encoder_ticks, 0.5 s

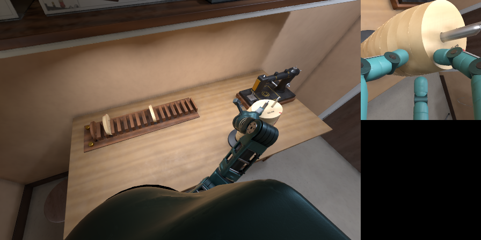R joints 83 25 117 34 -103 64, 204 -531 288, 8 -85 -53, -84 -34 42, 36, tips 0 -26 153, 23 13 153, -23 13 153. Torso joints 715. Base. Head -36 54. Camera 89 -43 801, 48 -35 -81, -59 -81 0
2989,2330,3383,2433,876,2771,36,0,-26,153,23,13,153,-23,13,153,715,0,0,2048,1639,2661

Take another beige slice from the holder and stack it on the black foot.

2976,2311,3454,2426,833,2785,36,0,-26,153,23,13,153,-23,13,153,715,0,0,2048,1639,2661
